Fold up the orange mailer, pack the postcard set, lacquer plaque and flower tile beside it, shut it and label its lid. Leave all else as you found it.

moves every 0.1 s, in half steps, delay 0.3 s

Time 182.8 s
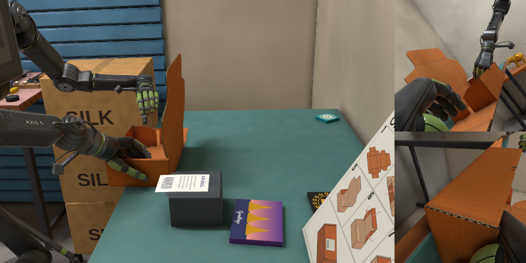C522 R462621483574565483508516598004t512535624i521555625m503553625r488551621l473553609e386551412 L451619586512568427490574567048t515485625i522422625m504422625r488421622l473419610e375591629

R495524493
hold
L500498498
hold
hold
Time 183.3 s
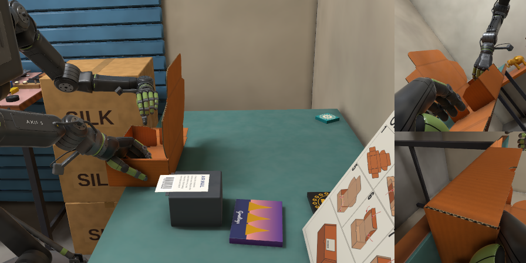C522 R462621483574565483508516598004t512535624i521555625m503553625r488551621l473553609e386551412 L450619586511568428490573568048t515485625i522422625m504422625r488421622l473419610e375591629

hold
L512530500488494498500
L524556494478488496500
L516542458482488499500
L504506429492490498500
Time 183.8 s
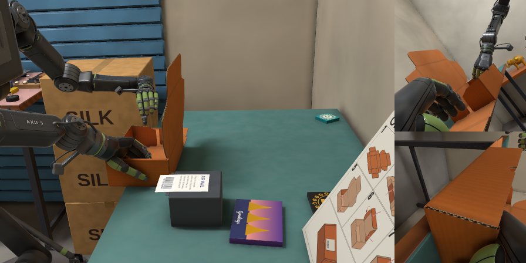C522 R462621483574565483508516598004t512535624i521555625m503553625r488551621l473553609e386551412 L451619586512568427490574567048t515485625i522422625m504422625r488421622l473419610e376591627

L497470444500492500500
L499442471504494501500e468500518
L512420480506496501500t500499500e484490529
L522408472507496504500e499486524
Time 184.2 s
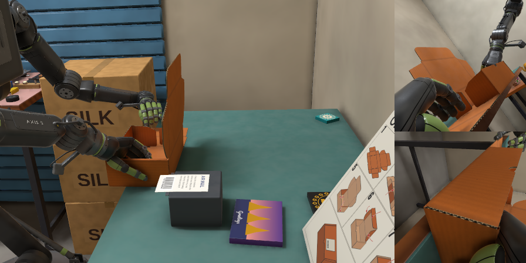C522 R462621483574565484508516598004t512535624i521555625m503553625r488551621l473553609e386551412 L453625576519559421486581557048t515485625i522422625m504422625r488421622l473419610e374597620

L521408455509496504500e506486520
L516414440512496502500e513484515
L512426427510496502500e521488508
L509436420508498502500t500497500e529490498
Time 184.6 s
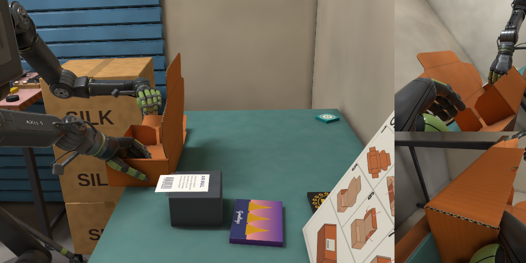C522 R462621483574565484508516598004t512535624i521555625m503553625r488551621l473553609e386551411 L456608571520564426482577561049t515486625i522422625m504422625r488421622l473419610e373594625

L506452416506502503500t500497499
L505464413504504501500
L502478417504504501500
L498486426504504501500
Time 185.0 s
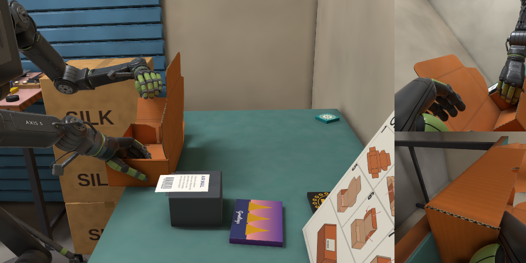C522 R462621483574565484508515599004t512535624i521555625m503553625r488551621l473553609e386551412 L459593555520570431480572567049t515486625i522422625m504422625r488421622l473419610e379591625

L499494455t500498500
L499498485
hold
L502500502502498500500
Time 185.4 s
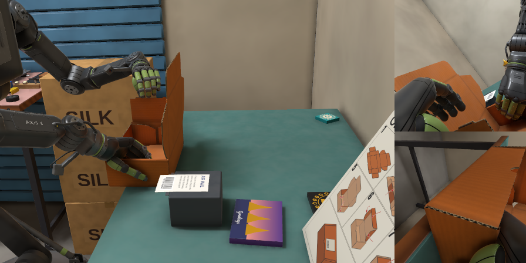C522 R462621483574565484508515598004t512535624i521555625m503553625r488551621l473553609e386551412 L459589539517572433482570569048t515485624i522422625m504422625r488421622l473419610e385591620

L504500509507492504500t501499501
L507504528509486504500
L512516572491482496500
L520530614470478488500
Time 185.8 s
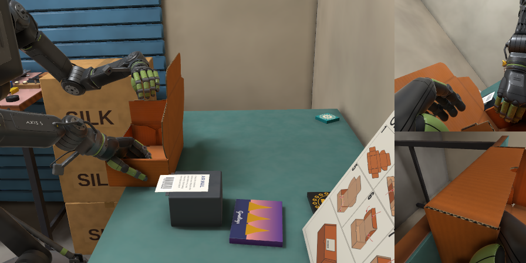C522 R462621483574565484508516598004t512535624i521555625m503553625r488551621l473553609e386551412 L459589539518573434480569570047t515484624i522422625m504422625r488421622l473419610e385591621

L522534629462482484500
L518528616466488485500
L513516568480494490500t500501500
L506506522
